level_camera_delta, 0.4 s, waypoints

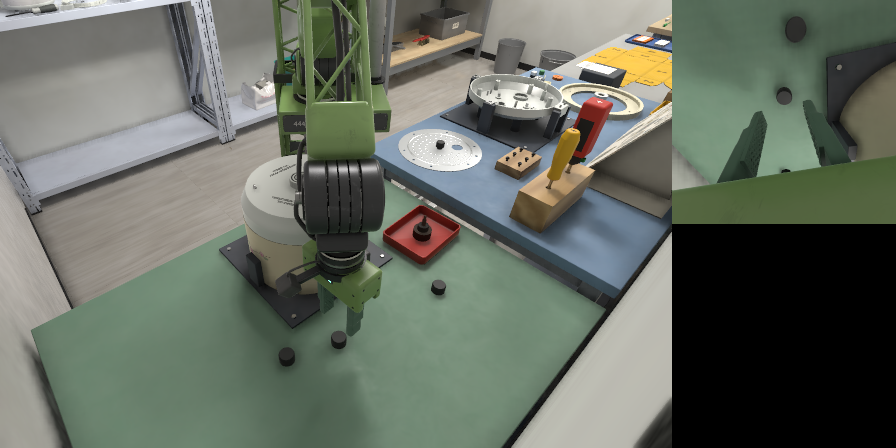R 8 525 377, 0 100 0, -70 0 72, 48. Base. Camera 585, 0 66 75, 100 0 0

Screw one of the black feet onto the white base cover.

R500538501500500500500 B500500500
